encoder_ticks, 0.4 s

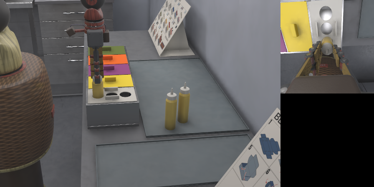R joints 5 -12 40 122 0 30 -7, 374 -27 187, 0 0 -100, 4 -100 0, 32. Torso joints 355. Base. Camera 424 -1225 749, 8 88 -47, 100 -8 1
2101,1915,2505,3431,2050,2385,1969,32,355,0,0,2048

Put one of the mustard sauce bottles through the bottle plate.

2102,1947,2539,3420,2051,2327,1968,27,355,0,0,2048
